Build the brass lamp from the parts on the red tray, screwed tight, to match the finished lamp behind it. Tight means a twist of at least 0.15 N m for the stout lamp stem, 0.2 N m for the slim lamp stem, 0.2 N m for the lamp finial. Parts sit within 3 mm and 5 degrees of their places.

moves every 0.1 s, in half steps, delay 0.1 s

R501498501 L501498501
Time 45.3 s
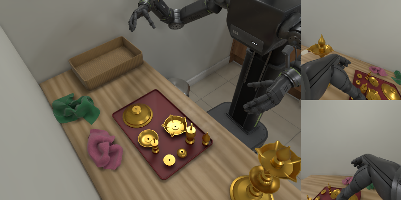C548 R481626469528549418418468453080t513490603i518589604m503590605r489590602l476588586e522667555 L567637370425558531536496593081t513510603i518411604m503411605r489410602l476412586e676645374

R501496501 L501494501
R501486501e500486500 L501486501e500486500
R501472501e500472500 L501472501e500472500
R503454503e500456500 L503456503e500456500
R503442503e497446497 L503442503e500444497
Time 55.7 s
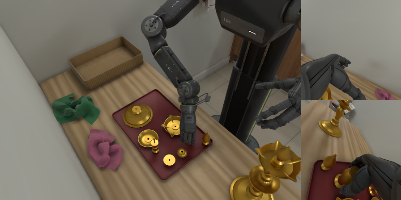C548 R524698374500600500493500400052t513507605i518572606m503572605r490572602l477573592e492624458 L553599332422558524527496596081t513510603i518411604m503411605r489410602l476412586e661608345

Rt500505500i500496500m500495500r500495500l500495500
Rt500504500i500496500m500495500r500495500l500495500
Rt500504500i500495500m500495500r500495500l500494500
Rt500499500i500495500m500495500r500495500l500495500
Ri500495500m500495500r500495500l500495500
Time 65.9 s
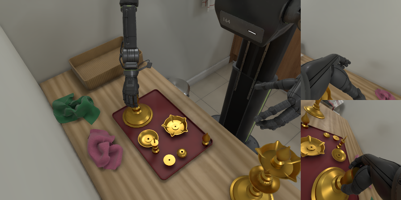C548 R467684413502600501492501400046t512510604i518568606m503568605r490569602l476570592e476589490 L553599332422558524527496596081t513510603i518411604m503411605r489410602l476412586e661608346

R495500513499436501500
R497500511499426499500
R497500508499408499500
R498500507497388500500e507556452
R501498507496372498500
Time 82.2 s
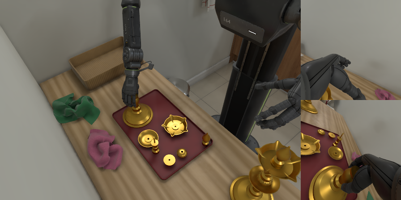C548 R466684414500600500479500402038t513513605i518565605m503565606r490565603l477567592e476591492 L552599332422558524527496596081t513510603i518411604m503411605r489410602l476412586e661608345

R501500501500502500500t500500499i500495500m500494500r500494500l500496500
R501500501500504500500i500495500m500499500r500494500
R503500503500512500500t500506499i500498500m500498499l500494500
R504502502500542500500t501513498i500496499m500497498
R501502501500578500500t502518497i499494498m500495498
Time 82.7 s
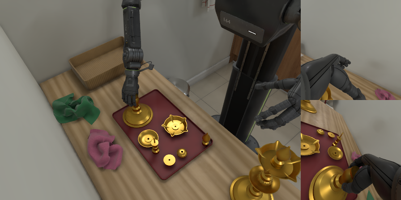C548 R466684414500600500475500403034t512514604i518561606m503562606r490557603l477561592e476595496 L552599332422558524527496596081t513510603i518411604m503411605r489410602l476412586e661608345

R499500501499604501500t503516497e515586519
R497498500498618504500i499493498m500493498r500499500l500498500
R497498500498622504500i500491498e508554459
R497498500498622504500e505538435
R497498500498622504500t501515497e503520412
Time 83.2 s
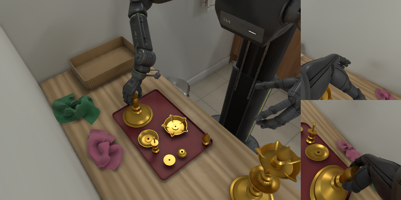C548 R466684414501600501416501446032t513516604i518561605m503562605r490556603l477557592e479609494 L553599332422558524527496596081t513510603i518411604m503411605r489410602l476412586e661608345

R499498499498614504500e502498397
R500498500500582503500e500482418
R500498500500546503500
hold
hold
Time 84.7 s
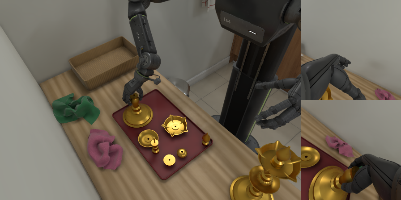C548 R466684414499600500425500434043t513511605i518566606m503567606r490563603l477565592e477600491 L552599332422558524527496596081t513510603i518411604m503411605r489410602l476412586e661608345

R505500506501376499500t500498500l500508500e496458525
R505500506499384499500m501500500e495446491
R501498504497418500500t500501500e496456481
R499498501496456501500
hold
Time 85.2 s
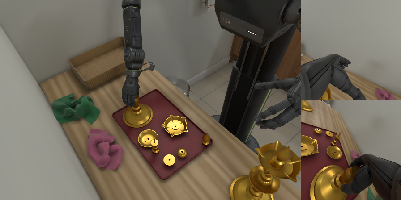C548 R466684414500600500478500403045t513510605i518568606m504568606r490569603l477570592e476591492 L552599332422558524527496596081t513510603i518411604m503411605r489410602l476412586e661608345

hold
hold
hold
Rt500505500i500495500m500494500r500495500l500497500
R501500501500502500500
Rt500505500i500495500m500494500r500495500l500497500e501514510
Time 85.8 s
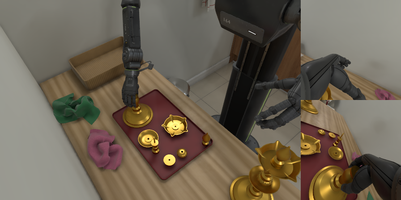C548 R466684414500600500479500402040t513513605i518565606m504565606r490566603l477569592e476590492 L552599332422558524527496596081t513510603i518411604m503411605r489410602l476412586e661608345

Rt500499500i500494500m500494500r500494500l500497500
R501500501499504501500t500499500i500494500m500496500r500494500
R503500503499512501500t500503499i499498499m500498499r500493500l500495500
R504502502500542500500t501510499i499496499m500498499l500492500e507554534
R503502503500578500500t501515497i499494498m500496498
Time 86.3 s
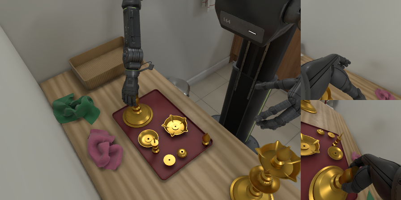C548 R466684414500600500475500403035t512513604i518561605m504561606r490557603l477563592e476595496 L552599332422558524527496596081t513510603i518411604m503411605r489410602l476412586e661608346

R499500501499606501500t502516497i500492498m500494498
R497498500498618504500t503515497i500491498m500493498l500498500e512570489
R497498500498622504500i500490498r500499500l500498500
R497498500498622504500e505536435
R497498500499622501500i499491498e503518412
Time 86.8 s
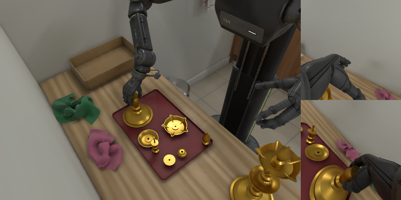C548 R466685414501600500411501454032t513516604i518560605m503561605r490555603l477556592e479609494 L553599332422558524527496596081t513510603i518411604m503411605r489410602l476412586e661608345

R500498500500614503500e500494398
R500498500500582503500e500482418
R500498500501546504500
hold
hold
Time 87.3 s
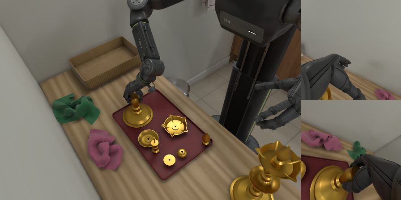C548 R465685414500600499400500505032t512515604i518560605m503561605r490555603l477556592e479607481 L552599332422558524527496596081t513510603i518411604m503411605r489410602l476412586e661608345

hold
hold
Rt500508499i500496499m500497499
R501498501501492501500t500501500i500500501m500499500e497486494
R501498501501460501500t500499500i500501500m500501500r500501500l500501500e491466514
R503498500501424501500t500499500i500502500m500502500r500502500l500502500
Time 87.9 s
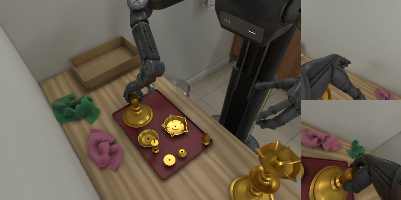C548 R465685414500600500400500503034t513514604i518561606m503561606r490555603l477556592e478605481 L552599332422558524527496596081t513510603i518411604m503411605r489410602l476412586e661608345

R504498502500396500500t500498500m500503500r500503500l500503500
R506498503500384500500t499498500i500503500m500503500r500504500l500504500
R505500506500378500500t499496500i500505500m500506500r500509500l500509500
R504500504500376500500t500497500i500505500m500504500r500510500l500512499
R505500506500376500500t500499500r500508499l500509499e498460530
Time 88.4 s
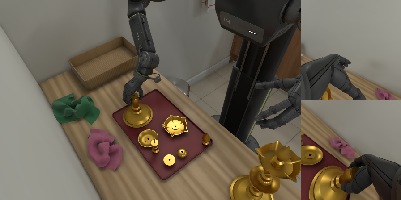C548 R466685414500600500425500434043t512510605i518566605m503567606r490563603l477564592e476598493 L552599332422558524527496596081t513510603i518411604m503411605r489410602l476412586e661608345

R505500506500384500500e496448496
R503498503496418501500t500501500l500501500e496456481
Rr500501500
hold
R500498503
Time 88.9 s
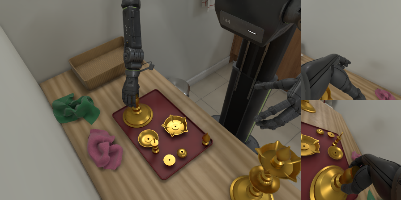C548 R466684414500600500479500402045t513510605i518568605m503568606r490568602l477571592e476591492 L552599332422558524527496596081t513510603i518411604m503411605r489410602l476412586e661608346

hold
R500500503
Rt500505500i500495500m500494500r500495500l500495500
hold
Rt500505500i500495500m500494500r500495500l500495500e501512510
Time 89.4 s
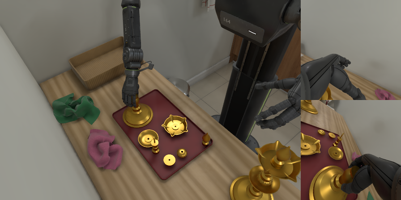C548 R466684414500600500479500402038t513513605i518564605m503564606r490565602l477567592e476590492 L552599332422558524527496596081t513510603i518411604m503411605r489410602l476412586e661608346

R501500501500502500500t500501500i500495500m500494500r500495500l500495500
Rt500499500i500495500m500499500r500495500l500495500
R500500503500504500500t500501500i500499500m500498499r500495500l500494500
R503502503500524500500t500508499i500498499m501497499r500495500l500495500
R504502502500560500500t501514498i499495499m501496499e512574541
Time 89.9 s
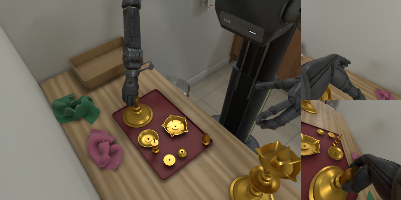C548 R466684414500600500475500403035t512514605i518561605m503561606r490558602l477559592e476594495 L552599332422558524527496596081t513510603i518411604m503411605r489410602l476412586e661608346

R500500503500594500500t502517497i499493499m500495499
R497498503498614504500t503515497m500494498e514580503
R496498501498622504500t503515497i500491498m500492498r500498500l500498500
R497498500497622506500t501514497e506546445
R499498499497622503500e504528425
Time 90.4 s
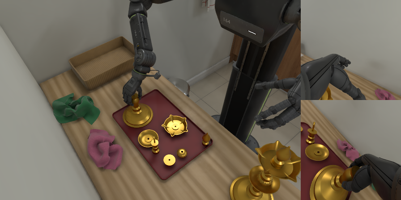C548 R466685414501600500416501446032t514516605i518561605m503561606r490555602l477556592e479608495 L553599332422558524527496596081t513510603i518411604m503411605r489410602l476412586e661608345

R499498499500622503500t499515497e503510404
R500498500500600503500e501490405
R500498500501562504500
hold
R501498501501510501500
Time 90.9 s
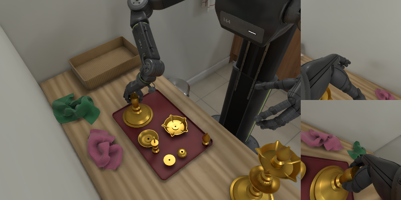C548 R465685414500600499400500505032t513516605i518560605m503561606r490555602l477556592e479608481 L552599332422558524527496596081t513510603i518411604m503411605r489410602l476412586e661608345

hold
hold
R501498501t501512498i500494499m500495499e499490490
R501498501500492503500t500504500i500498500m500498500e496480490
R501498501500460503500t500499500i500501500m500501500r500501500l500501500e491466511
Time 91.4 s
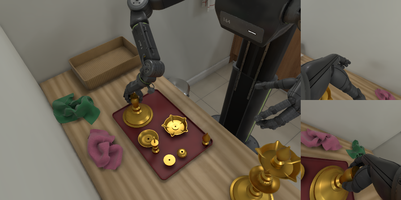C548 R465685413500600499400500503033t513515605i518561605m503561606r490555602l477556592e479607480 L552599332422558524527496596081t513510603i518411604m503411605r489410602l476412586e661608345

R503498503501424501500t500499500i500501500m500501500r500502500l500502500
R504498502501396501500t500499500i500502500m500502500r500503500l500503500
R504500504501384501500t499498500i500503500m500503500r500503500l500503500
R504500504501378501500t499495500i500506500m500506500r500507500l500507500
R505500506500378500500m500505499r500511500l500511500
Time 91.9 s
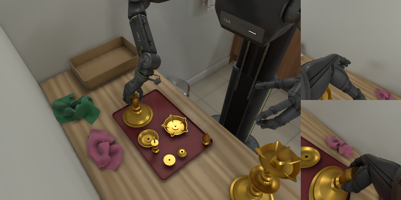C548 R466685414500600500420500441041t513511605i518564605m503565606r490559602l477560592e477600491 L552599332422558524527496596081t513510603i518411604m503411605r489410602l476412586e661608345

R505500506501376499500t500498499l500510500e496458525
R505500506500384500500t500501500e496446496
R501498504497418500500e496454481
Rt500501500
R500498500
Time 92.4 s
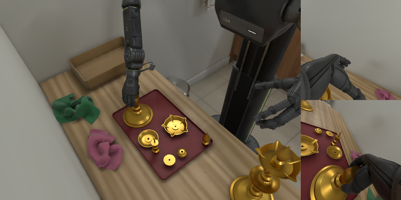C548 R466685414500600500478500403045t513510605i518568605m503568605r490568602l477570592e476591492 L552599332422558524527496596081t513510603i518411604m503411605r489410602l476412586e661608346

hold
hold
hold
Rt500505500i499495500m500495500r500495500l500495500
hold
Rt500505500i500495500m500495500r500495500l500495500e501512510
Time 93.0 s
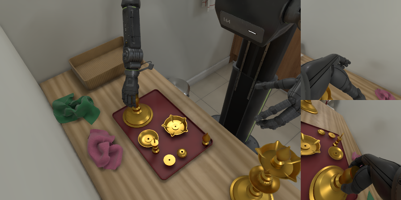C548 R466684414500600500479500402038t513513605i517564605m503565605r490565602l477566592e476590492 L552599332422558524527496596081t513510603i518411604m503411605r489410602l476412586e661608346

R501500501499502501500t500499500i500495500m500495500r500495500l500495500
R501500501499504501500t500499500i500499500m500495500r500495500l500495500
R503500503500510500500m500498500r500495500l500495500
R504502502501542499500t500507499i500496499r500496500
R501502501500578500500t501513498i500493499m500498499l500498500e512576530
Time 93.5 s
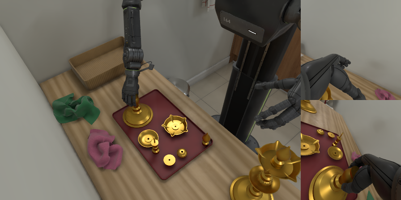C548 R466684414500600500475500403037t513513605i518562606m503562606r490558602l477560592e476595496 L552599332422558524527496596081t513510603i518411604m503411605r489410602l476412586e661608346

R499500501499606501500t501516497i500491498m500496498
R496498501498618504500
R497498500498622504500t501514497i499490498m501493498r500498500l500498500e510558461
R497498500498622504500e506540434
R497498500498622504500i499491498r500499500e503520412
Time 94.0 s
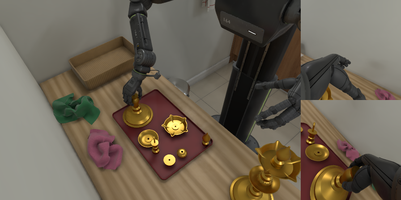C548 R466685414501600500416501446032t513516604i518561605m503562605r490556602l477558592e479609494 L553599332422558524527496596081t513510603i518411604m503411605r489410602l476412586e661608345

R499498501500614503500m500494499e500494398
R499498501501582504500e500484418
hold
R500498503501518501500
R500498503501506501500
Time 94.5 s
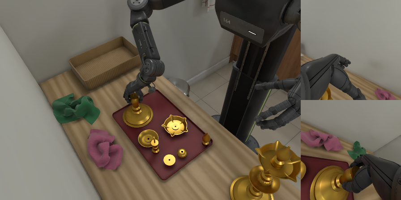C548 R465685413500600499400500505032t513516604i518560605m503561605r490555602l477557592e479608481 L552599332422558524527496596081t513510603i518411604m503411605r489410602l476412586e661608345

hold
hold
R501498501t500508499i500496499m500497499e499490493
R501498501501492501500t500501500i500501500m500501500e497484494
R501498501501460501500t500499500r500501500l500501500e493470513
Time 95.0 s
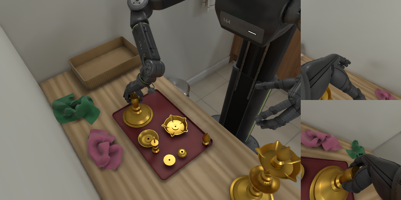C548 R465685413500600499400500505034t513515604i518561605m503562605r490555602l477557592e478607480 L552599332422558524527496596081t513510603i518411604m503411605r489410602l476412586e661608345

R503498503501424501500t500499500i500502500m500502500r500502500l500502500
R504500504500396500500t499498500i500502500m500502500r500503500l500503500
R504500504500384500500t499498500i500503500m500503500r500504500l500504500
R504500504500378500500t499496500i500505500m500505500r500509500l500509500e494462561
R504500504500376500500r500510500l500510500
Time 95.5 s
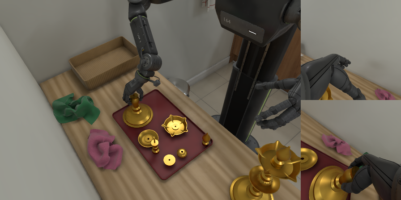C548 R466685413500600500414500448040t513512604i518564605m503565606r490559602l477561592e477600491 L552599332422558524527496596081t513510603i518411604m503411605r489410602l476412586e661608345

R505500506500376500500t499499500i500503500r500508500l500508500e496458525
R505500506500382500500e496452496
R501498504497418500500t500501500e498460489
R500496503496456501500
hold
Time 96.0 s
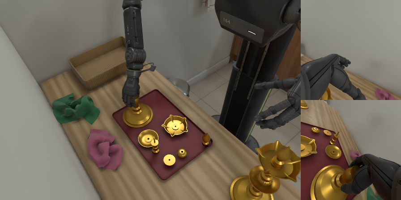C548 R466685414500600501475501403045t513510604i518567605m503568606r490568602l477570592e476591492 L552599332422558524527496596081t513510603i518411604m503411605r489410602l476412586e661608345

hold
hold
R501500501
Rt500505500i500495500m500495500r500495500l500496500
hold
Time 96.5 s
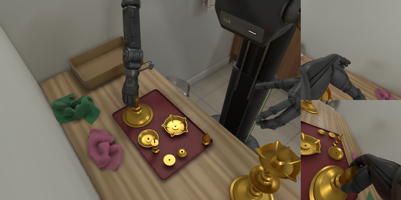C548 R466684414500600500479500402043t513511605i518567605m503567606r490568602l477569592e476591492 L552599332422558524527496596081t513510603i518411604m503411605r489410602l476412586e661608346

Rt500505500i500495500m500494500r500495500l500496500
R500500503499502501500t500504500i500495500m500494500r500495500l500496500e501514510
Rt500499500i500495500m500494500r500495500l500496500e501518513
R500500503500506500500t500502500i500499500m500499500r500494500l500494500
R504502502500524500500t500509499i499497500m500499499l500495500
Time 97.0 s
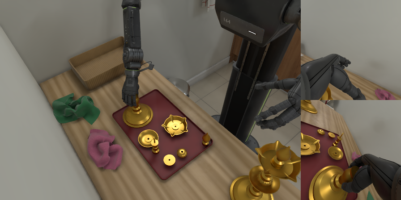C548 R466684414500600500478500402035t513513605i518561606m503561606r490559602l477562592e476593494 L552599332422558524527496596081t513510603i518411604m503411605r489410602l476412586e661608345

R503502503501560499500t501516497i499495499m500498498e512572539
R499500501500594500500t502516496i499494498m500496498
R496500501499614501500t503517497i500492498m500493499r500499500l500498500e514576503
R496498498497620506500t503515497i500491498r500498500l500497500
R496498498497622506500t501514497e506544445
